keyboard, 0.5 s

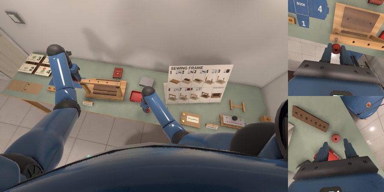R 25 884 360, 0 100 -1, -65 0 -76, 48. L -428 704 486, 0 100 0, 99 0 -11, 29. Base. Camera 946, 0 89 46, 100 0 0

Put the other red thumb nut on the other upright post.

R> d1 f14 L> x10
